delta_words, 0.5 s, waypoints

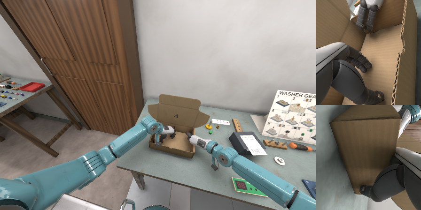R 217 604 367, 7 67 74, -92 -25 31, 5, tips 13 36 123, 21 54 123, 4 59 124. L 59 616 361, 0 100 0, -87 0 -49, 56, tips 14 -11 124, 21 -82 125, 4 -82 125. Base. Head 13 42. Camera 633, 0 67 74, 100 0 0

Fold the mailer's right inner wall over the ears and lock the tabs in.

R left 2 up 28 near 9 tipnear 2 ccw 3 tipright 7 close 1t500499500i500500501m500501499 L left 1 down 10 near 1 tipaway 0 close 1t501500500i500500500m500500500 B500500500
